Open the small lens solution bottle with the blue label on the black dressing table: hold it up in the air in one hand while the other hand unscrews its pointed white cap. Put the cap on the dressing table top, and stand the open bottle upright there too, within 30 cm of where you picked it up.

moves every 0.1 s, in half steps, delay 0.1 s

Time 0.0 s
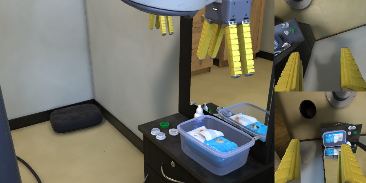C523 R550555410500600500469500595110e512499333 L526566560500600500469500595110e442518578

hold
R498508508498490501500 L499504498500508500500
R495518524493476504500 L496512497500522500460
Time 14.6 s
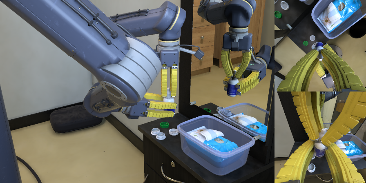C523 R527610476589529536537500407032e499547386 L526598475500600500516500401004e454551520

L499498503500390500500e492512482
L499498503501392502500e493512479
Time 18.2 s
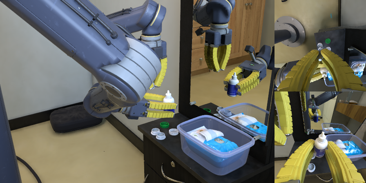C523 R527610476589529536537500407032e499547386 L512605497499600500593501537004e437559534

L488590520500538500500
L490596515499536498500
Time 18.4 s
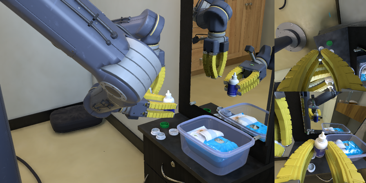C523 R527610476589529536537500407032e499547386 L511614499499600500597501524004e434561535

L493598508501524497500
L496598505
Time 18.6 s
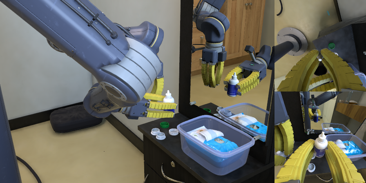C523 R527610476589529536537500407032e499547386 L511624500499600500599501517004e432562534

L498586501
L500570500
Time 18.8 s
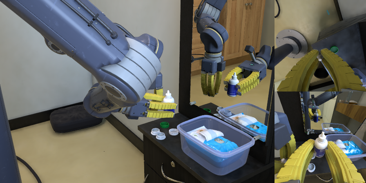C523 R527610476589529536537500407032e499547386 L511633500499600500599501517004e432563532

L500550500
L500536500499500498518
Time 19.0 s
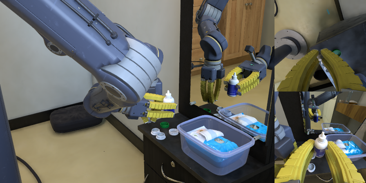C523 R527610476589529536537500407032e499547386 L511638500499600500599501517004e432564531

L499520498
hold
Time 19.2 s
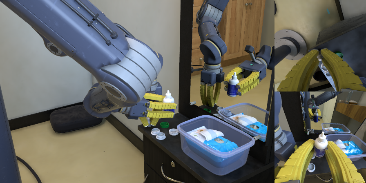C523 R527610476589529536537500407032e499547386 L511639500500600500599500517004e431564530

hold
hold
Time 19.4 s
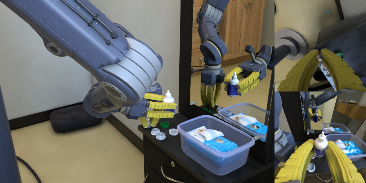C523 R527610476589529536537500407032e499547386 L510639500500600500599500517023e431564530

hold
hold
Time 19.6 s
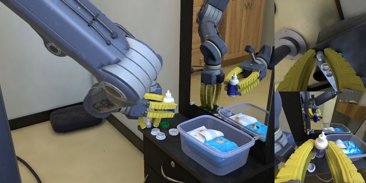C523 R527610476589529536537500407032e499547386 L510639500500600500599500517025e431564530

hold
L500480500
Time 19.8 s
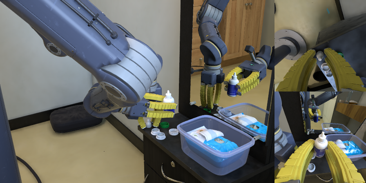C523 R527610476589529536537500407032e499547386 L510639500500600500599500517025e431564530

R501500502 L497458502
R507500512 L491438508
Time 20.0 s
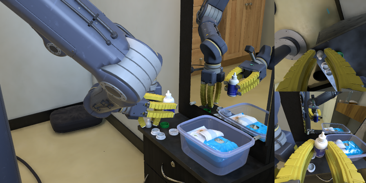C523 R527610476589529536537500407032e499547386 L510635500500600500599500517025e431564532

R515502526 L480430513
R523506537500502500500 L470424524
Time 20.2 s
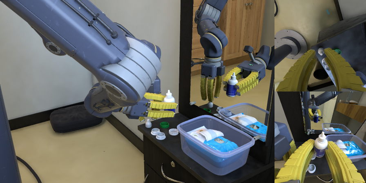C523 R529610479589529536537500407032e499547388 L508626502501600500599499517025e429564535

R531514542 L457424533501500502525e465498545
R541524546 L452436541
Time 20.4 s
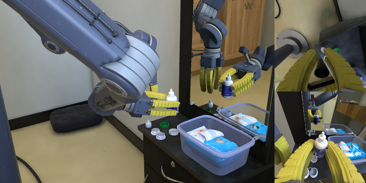C523 R533612484589528535536500407032e499547393 L503618506501600500599499517025e425563540

R550536545e496494566 L449450544
R555548540500502500500e489498570 L454468541
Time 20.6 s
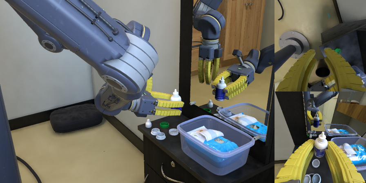C523 R537615487589528535536500407032e498546399 L499615509501600500599499517026e421563545

R554554536 L465480536
R546556525 L479490521
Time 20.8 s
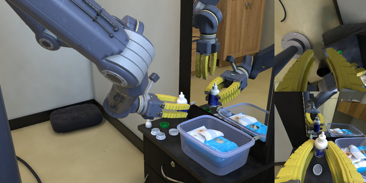C523 R543621491590527534535500406032e496547407 L495612513501600500599499517050e417562549

R539554517
R528548509
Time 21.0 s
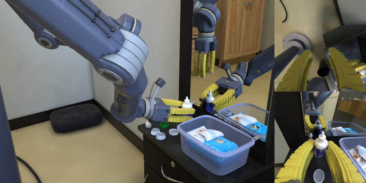C523 R547626493590527534535500406032e492548413 L494612514500600500599500517051e416562550

R520542507
R511534503
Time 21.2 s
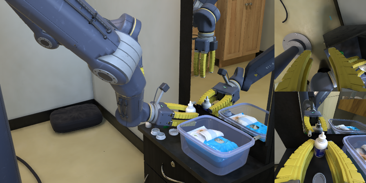C523 R550631494590528534535500406032e489550417 L494612514500600500599500517051e417562550

R506524503498500501525
R504512500
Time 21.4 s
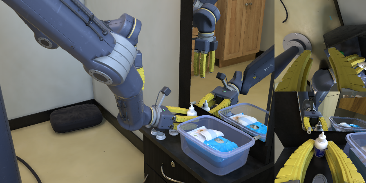C523 R551633494590528534535500406032e486551419 L494612514500600500599500517051e417562550

hold
R499502498
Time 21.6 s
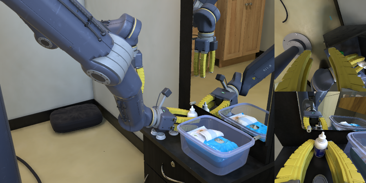C523 R551634494590528534535500406040e486551420 L494612514500600500599500517051e417562550

hold
hold
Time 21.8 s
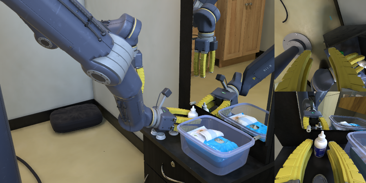C523 R551634494590528534535500406057e486551420 L494612514500600500599500517051e417562550

hold
hold
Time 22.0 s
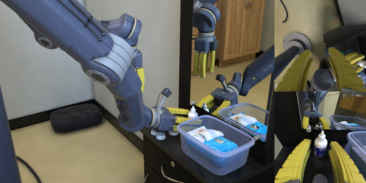C523 R550634494590528534535500406057e486551420 L494612514500600500599500517051e417562550

R483494494
R465486487
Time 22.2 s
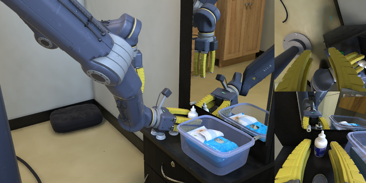C523 R549633494590528534535500406057e487551418 L494612514500600500599500517051e417562550

R450476480e526496451
R442468478e525496447
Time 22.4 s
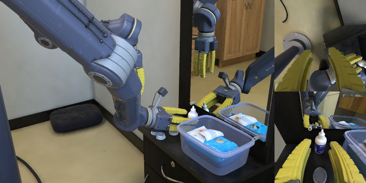C523 R544631492590529534535500406057e489551413 L494612514500600500599500517051e417562550

R431456475e523498439
R430448473e518502437
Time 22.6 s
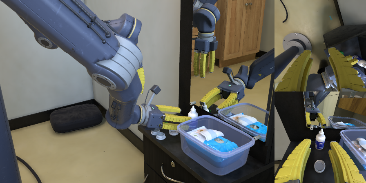C523 R535625489590529534535500406057e492551407 L494612514500600500599500517051e417562550

R434446475e512502443
R442448478
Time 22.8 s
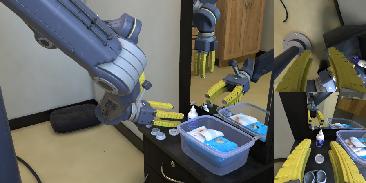C523 R529620486589529534535500406057e493551401 L494612514500600500599500517051e417562550

R454454482
R465464487
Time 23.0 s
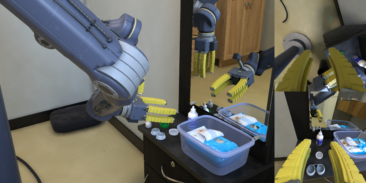C523 R525616485589529534535500406057e494551396 L494612514500600500599500517051e417562550

R481480495
R493492499
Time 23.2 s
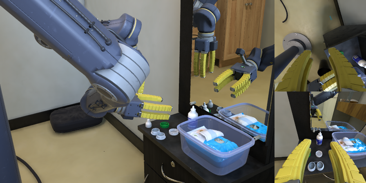C523 R522614484590529534535500406057e494551394 L494612514500600500599500517051e417562550

hold
hold
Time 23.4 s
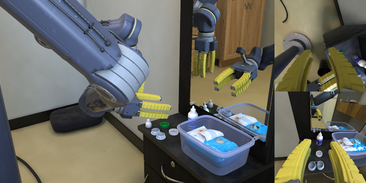C523 R523614484590529534535500406057e494551394 L494612514500600500599500517051e417562550

hold
hold
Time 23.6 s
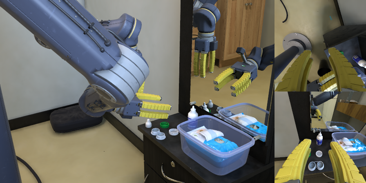C523 R523614484590528534535500406057e494552394 L494612514500600500599500517051e417562550

hold
hold
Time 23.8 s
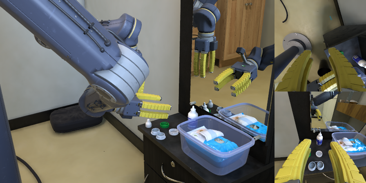C523 R523614484590528534535500406057e494552395 L494612514500600500599500517051e417562550

hold
hold
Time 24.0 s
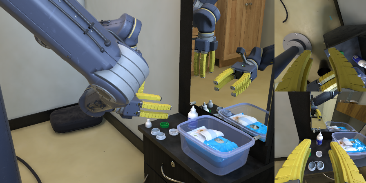C523 R523614484590528534535500406057e494552395 L494612514500600500599500517051e417562550

done
